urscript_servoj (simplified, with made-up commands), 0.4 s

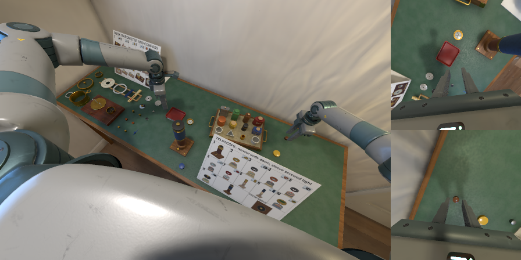R joints 61 37 -86 60 -104 66 -74, 683 -368 41, 1 0 -100, -99 -15 -1, 38. L joints 83 56 -110 104 79 -66 -9, 557 359 178, 0 0 -100, -87 -50 0, 35. Torso joints 885. Base. Camera 119 23 813, 46 17 -87, 34 -94 0
right: servoj([1.0563, 0.6458, -1.4994, 1.0491, -1.8184, 1.1485, -1.2837])
right: rq_move(180)
left: servoj([1.4526, 0.9739, -1.9120, 1.8126, 1.3866, -1.1605, -0.1600])
left: rq_move(185)
set_torso([0.885])
set_base([0.000, 0.000, 0.0000])

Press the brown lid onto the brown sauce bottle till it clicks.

right: servoj([1.0351, 0.6155, -1.4991, 0.9874, -1.8160, 1.1207, -1.3131])
set_base([0.000, 0.000, -0.0001])
